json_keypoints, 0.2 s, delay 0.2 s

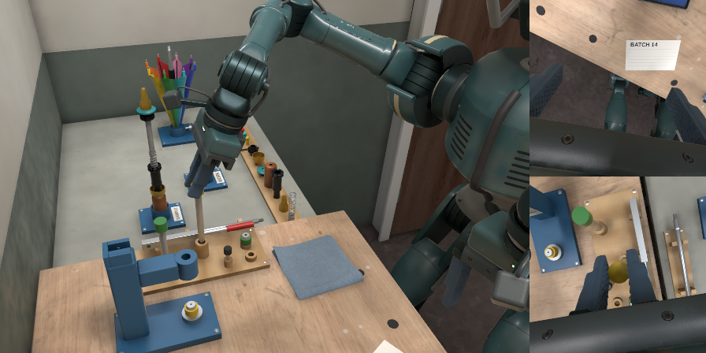R 564 -257 973, 41 -12 -91, -27 -96 0, 20. L 443 224 1030, 0 0 -100, 0 -100 0, 110. Base. Camera 824 343 1440, -46 -68 -57, -83 55 1
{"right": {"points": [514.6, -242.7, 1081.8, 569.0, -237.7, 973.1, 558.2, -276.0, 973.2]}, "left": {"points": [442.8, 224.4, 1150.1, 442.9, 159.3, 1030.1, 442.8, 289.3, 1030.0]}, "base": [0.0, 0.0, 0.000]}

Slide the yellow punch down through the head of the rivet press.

{"right": {"points": [530.6, -213.7, 1167.1, 583.1, -219.1, 1058.3, 571.8, -247.0, 1058.4]}, "left": {"points": [442.9, 224.4, 1150.0, 443.0, 159.3, 1030.0, 442.9, 289.3, 1029.9]}}
